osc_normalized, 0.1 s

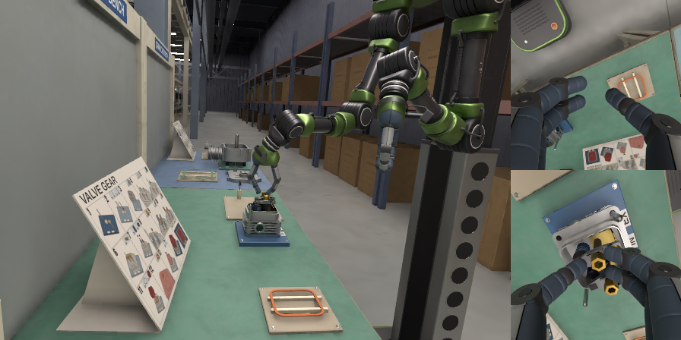R 570 9 153, -1 -1 -100, -95 32 0, 18, tips 0 -18 146, 12 17 147, -12 17 146. L 359 381 320, 0 0 -100, 50 87 0, 20, tips 0 19 145, 12 -18 146, -12 -18 147. Base. Camera 756 1094 437, -14 -97 -19, -99 13 6

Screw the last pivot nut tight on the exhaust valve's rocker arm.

[0.000, 0.000, 0.000, 0.000, 0.000, 0.000, 0.72, 0.000, 0.000, 0.000, 0.000, 0.000, 0.000, 0.000, 0.000, 0.000, 0.000, 0.000, 0.000, 0.000, 0.000, 0.000, 0.68, 0.000, 0.000, 0.000, 0.000, 0.000, 0.000, 0.000, 0.000, 0.000, 0.000, 0.000, 0.000]
